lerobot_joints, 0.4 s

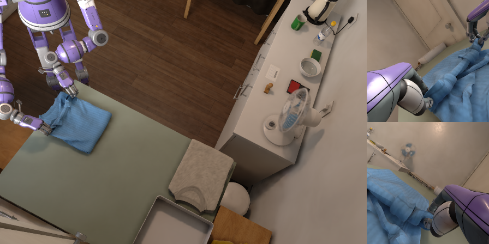R joints 49 20 -11 54 89 -54 -80, 611 -164 852, 32 38 -87, 56 66 50, 0, tips 15 48 120, 18 60 125, 4 57 124, -12 54 122. L joints 46 14 -80 100 -35 -97 92, 438 3 850, 44 15 -88, -84 -27 -47, 1, tips 15 -44 122, 17 -61 125, 3 -59 125, -13 -54 121. Torso joints 492. Base. Camera 1332 48 2426, -31 29 -91, 37 91 16
{"right_j1.pos": 49.1, "right_j2.pos": 19.7, "right_j3.pos": -11.3, "right_j4.pos": 53.8, "right_j5.pos": 88.7, "right_j6.pos": -53.5, "right_j7.pos": -80.2, "right_grip.pos": 0, "right_thumb_x.pos": 14.9, "right_thumb_y.pos": 48.2, "right_thumb_z.pos": 119.9, "right_index_x.pos": 18.2, "right_index_y.pos": 60.0, "right_index_z.pos": 124.9, "right_middle_x.pos": 4.0, "right_middle_y.pos": 56.6, "right_middle_z.pos": 123.7, "right_ring_x.pos": -12.2, "right_ring_y.pos": 54.3, "right_ring_z.pos": 121.6, "left_j1.pos": 45.9, "left_j2.pos": 14.1, "left_j3.pos": -79.9, "left_j4.pos": 99.8, "left_j5.pos": -34.6, "left_j6.pos": -97.1, "left_j7.pos": 91.7, "left_grip.pos": 1, "left_thumb_x.pos": 14.9, "left_thumb_y.pos": -44.3, "left_thumb_z.pos": 121.6, "left_index_x.pos": 16.5, "left_index_y.pos": -60.6, "left_index_z.pos": 125.4, "left_middle_x.pos": 3.0, "left_middle_y.pos": -59.2, "left_middle_z.pos": 124.9, "left_ring_x.pos": -12.9, "left_ring_y.pos": -54.0, "left_ring_z.pos": 121.4, "t1.pos": 492.0, "forward.pos": 0.0, "left.pos": 0.0, "turn_left.pos": 0.0}

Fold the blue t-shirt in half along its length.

{"right_j1.pos": 49.1, "right_j2.pos": 19.7, "right_j3.pos": -11.3, "right_j4.pos": 53.8, "right_j5.pos": 88.7, "right_j6.pos": -53.5, "right_j7.pos": -80.1, "right_grip.pos": 0, "right_thumb_x.pos": 18.7, "right_thumb_y.pos": 68.6, "right_thumb_z.pos": 108.7, "right_index_x.pos": 19.5, "right_index_y.pos": 40.1, "right_index_z.pos": 116.7, "right_middle_x.pos": 4.2, "right_middle_y.pos": 50.6, "right_middle_z.pos": 120.6, "right_ring_x.pos": -12.2, "right_ring_y.pos": 54.1, "right_ring_z.pos": 121.6, "left_j1.pos": 45.9, "left_j2.pos": 14.0, "left_j3.pos": -79.8, "left_j4.pos": 99.7, "left_j5.pos": -34.6, "left_j6.pos": -97.0, "left_j7.pos": 91.7, "left_grip.pos": 0, "left_thumb_x.pos": 18.9, "left_thumb_y.pos": -70.0, "left_thumb_z.pos": 107.8, "left_index_x.pos": 19.5, "left_index_y.pos": -38.8, "left_index_z.pos": 116.5, "left_middle_x.pos": 4.2, "left_middle_y.pos": -49.0, "left_middle_z.pos": 120.1, "left_ring_x.pos": -12.8, "left_ring_y.pos": -53.8, "left_ring_z.pos": 121.3, "t1.pos": 492.0, "forward.pos": -0.1, "left.pos": -1.3, "turn_left.pos": 0.0}
